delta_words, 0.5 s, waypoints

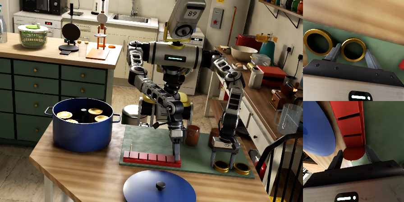R 197 767 1231, 15 95 -28, -1 29 96, 65. L 401 791 1228, 0 100 -9, -100 0 0, 72. Base. Camera 817, 5 39 92, 99 -12 0

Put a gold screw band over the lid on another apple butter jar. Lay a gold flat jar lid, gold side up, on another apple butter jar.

R right 10 up 84 away 17 tipnear 6 ccw 9 tipleft 1 close 2 L left 3 up 107 away 4 ccw 6 close 9
